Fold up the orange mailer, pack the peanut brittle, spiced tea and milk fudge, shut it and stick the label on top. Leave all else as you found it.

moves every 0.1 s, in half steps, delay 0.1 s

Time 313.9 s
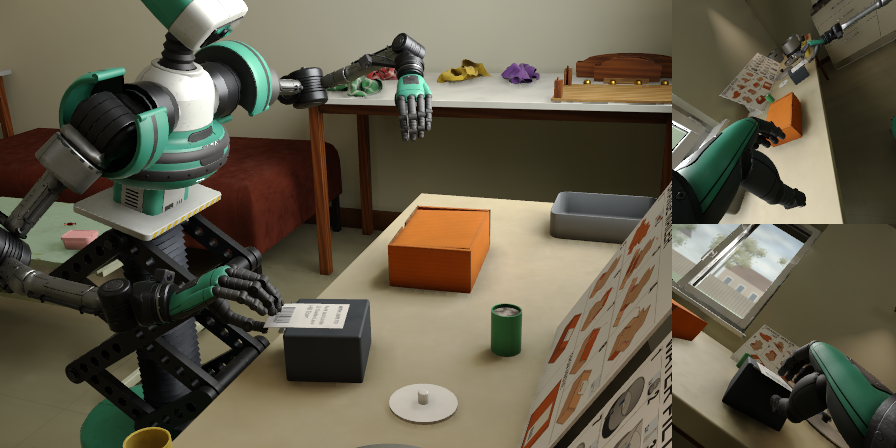C520 R468628499583555489554416492030t515524624i521569625m504569625r487570622l472572609e346621550 L533602658499598479503521598083t515503625i521404626m504404625r487404622l472403606e476587740

hold
hold
hold
R504500500500498502500
R506500500500496504500e506498490
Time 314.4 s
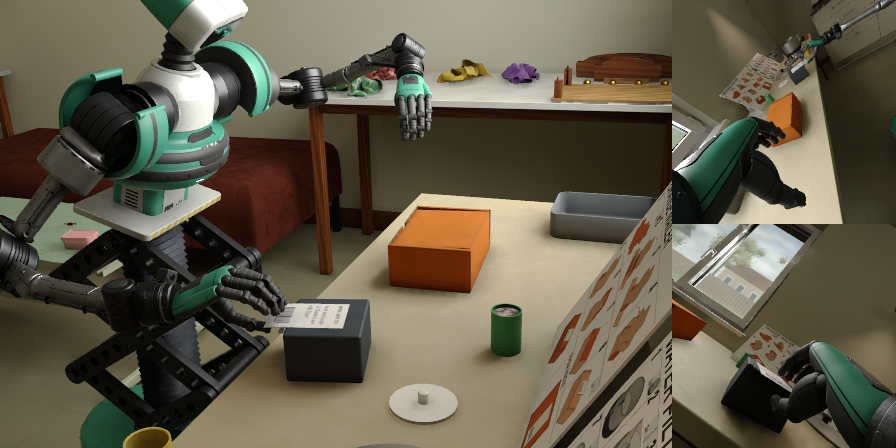C520 R468628498583555489554416492030t515524624i521569625m504569625r487570622l472572609e347621550 L533602658499598479503521598083t515503625i521404626m504404625r487404622l472403606e476587740

R508500500500494504500e510502490
R506498498500494504500e510504492
hold
R502498500
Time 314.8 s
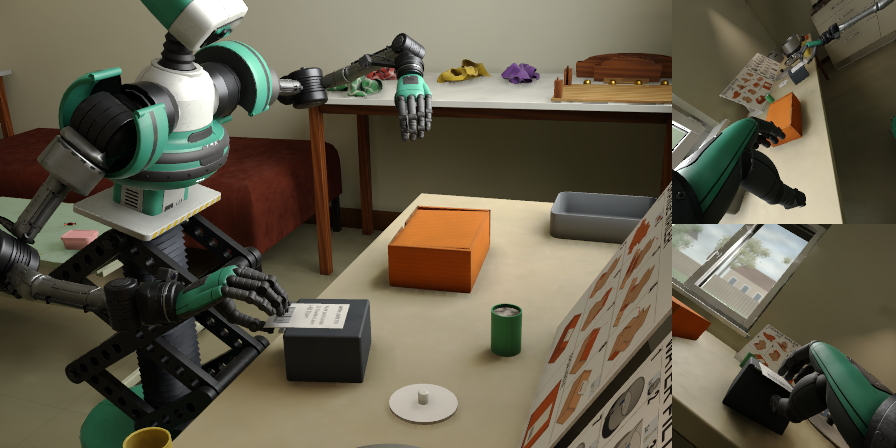C520 R470628498582557492557418495030t515524624i521569625m504569625r487570622l472572609e349622549 L533602658499598479503521598083t515503625i521404626m504404625r487404622l472403606e476587740

hold
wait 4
R500500502
hold
hold
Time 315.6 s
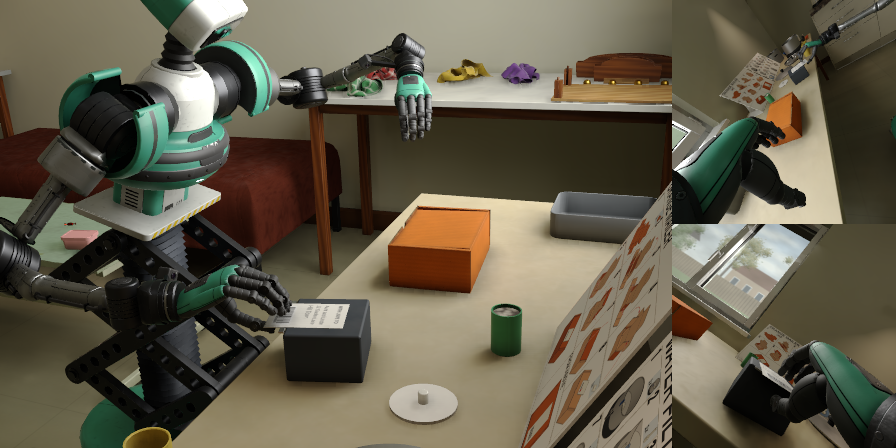C520 R470628498582557492557418495030t515524624i521569625m504569625r487570622l472572609e349622549 L533602658499598479503521598083t515503625i521404626m504404625r487404622l472403606e476587740

R500498500
hold
Rt500505500i500496500m500495500r500495500l501495500 Lt500496500i500503500m500505500r500505500l501515503
hold
Ri500496500m500494500r500495500l500495500 Lm500505500r500505500
Rt500504500i500496500m500494500r500495500l500495500 Lt500497500i500503500m500505500r500505500l500508501
Rt500504500i500496500m500495500r500495500l500494500 Lt500497500m500505500r500505500l500507500
